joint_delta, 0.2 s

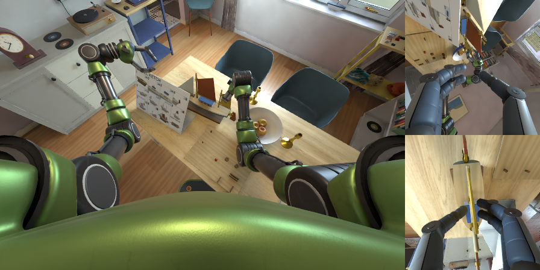R joints -4 22 93 -7 -77 -142, 659 -149 1001, 6 29 -95, -88 47 9, 16, tips 0 -17 145, 12 16 147, -12 16 146. L joints 23 38 81 83 -85 159, 678 241 1228, 4 -84 -54, 77 -32 55, 24, tips 0 21 145, 12 -20 146, -12 -19 146. Torso joints 707. Base. Head 0 66. Camera 95 1 1689, 41 0 -91, 0 -100 0

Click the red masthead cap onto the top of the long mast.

R511512552509437482501t500499500i500500500m500500500 L500500500500500500499t500500500i500500500m500500500 B500500500
